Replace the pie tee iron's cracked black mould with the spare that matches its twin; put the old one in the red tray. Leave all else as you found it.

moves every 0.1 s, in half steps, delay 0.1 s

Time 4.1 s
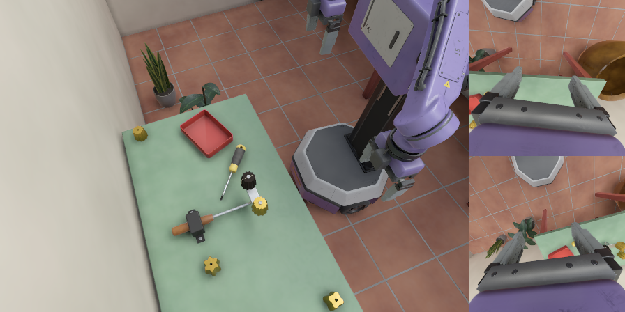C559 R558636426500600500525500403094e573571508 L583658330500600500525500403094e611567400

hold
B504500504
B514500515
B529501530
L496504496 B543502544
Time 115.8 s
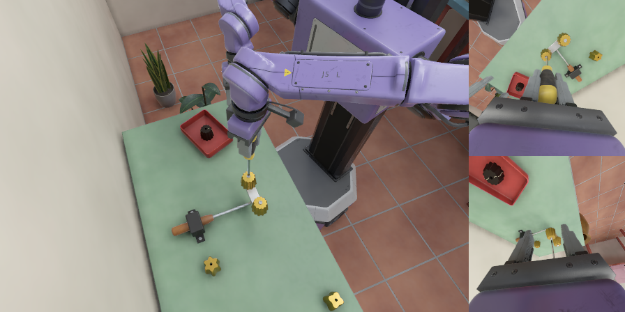C559 R506657381504591458600499508056e487590485 L508642342500600498459499409028e591580330

L500498500498370500500
L500498500498370500500e495470554
L500498500500370500500
L500498500500370502500
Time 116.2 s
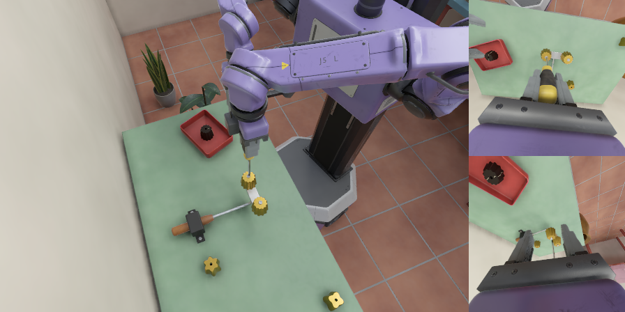C559 R506657381504591458600500508056e487590485 L508642342501600499530498405028e590573341

L500500498500370502500
L500500498500370500500e489482561
L500498498500370500500
L500498500500370500500
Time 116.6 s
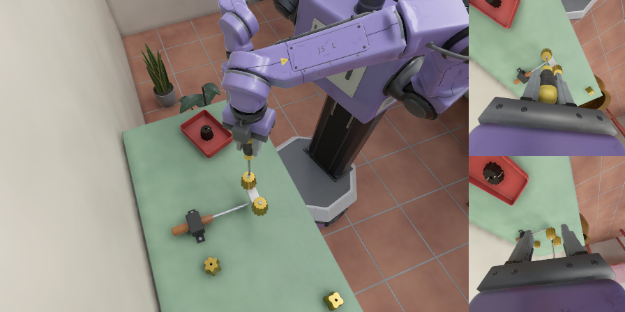C559 R506657381504591458600500508056e487590485 L508642342501600500595499468028e589569352

L500498500498370500500e487492559
L500500500498374500500
L500502498498404500500
L502506498500440500500
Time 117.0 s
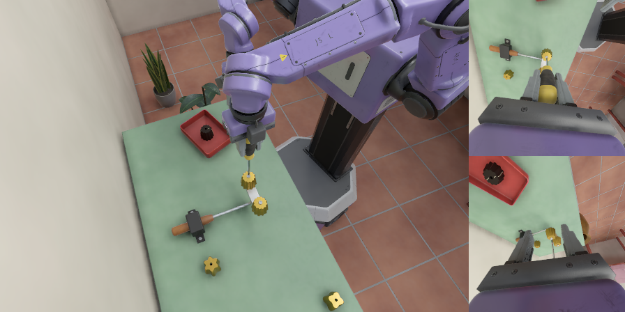C559 R505657381504591458600500508056e487590485 L508642342501600501587499549028e587567363

L502510500500472500500
L502512500500496500500
L500510500500542500500
L500504502500586500500
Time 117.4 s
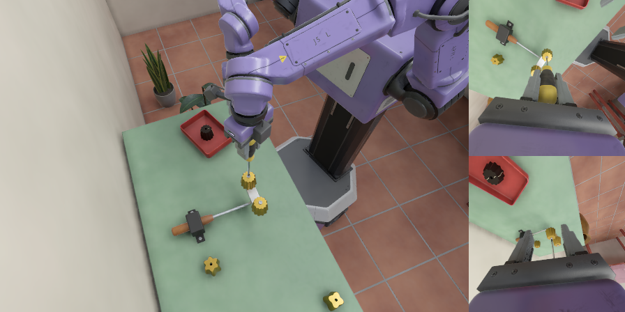C559 R505657381504591458600499508056e487590485 L508643342501600501571499570028e585568366

L500504502502616498500
L500504500502626498500e512508435
R500500498 L500504500502628498500
L502504500502628498500
